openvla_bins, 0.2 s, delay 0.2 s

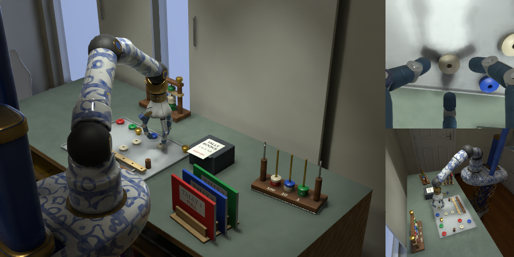R -119 27 1963, 1 87 49, -40 -44 80, 54, tips 0 -35 147, 31 17 147, -31 17 147. Base. Camera 1029, -1 -87 -49

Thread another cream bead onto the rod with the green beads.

129 141 135 128 128 128 79 128 132 128 124 127 128 132 126 128 128 128 128
